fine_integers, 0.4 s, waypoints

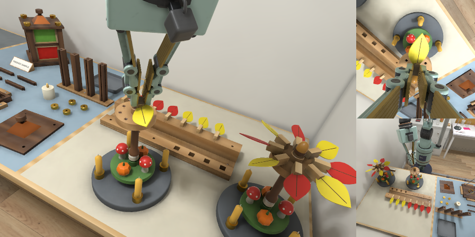R 627 -42 294, 29 24 -93, -65 76 0, 11. Camera 303 -232 512, 77 26 -58, 42 -90 15
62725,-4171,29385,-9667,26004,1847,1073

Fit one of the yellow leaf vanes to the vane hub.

62908,-4052,26915,-9552,26042,1824,0
